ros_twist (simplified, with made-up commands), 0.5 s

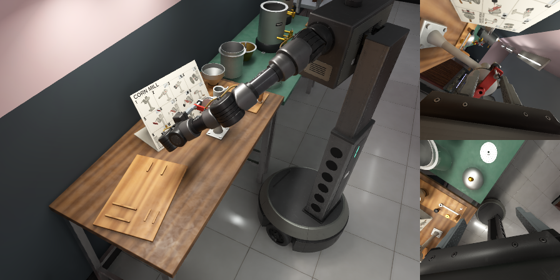R 400 -299 442, 0 0 -100, -42 -91 0, 110. L 408 526 209, 29 -96 0, 41 12 91, 46. Base. Camera -461 1299 1155, 51 -51 -69, -71 -70 -1

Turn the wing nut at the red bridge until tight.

right_twist: {linear: {x: 0.001, y: 0.000, z: 0.000}, angular: {x: 0.00, y: 0.00, z: 0.00}}
right_gripper: {position: 0.110}
left_twist: {linear: {x: -0.027, y: -0.009, z: -0.035}, angular: {x: -0.13, y: 0.47, z: -0.01}}
left_gripper: {position: 0.046}
cmd_vel: {linear: {x: 0.000, y: 0.000}, angular: {z: 0.000}}
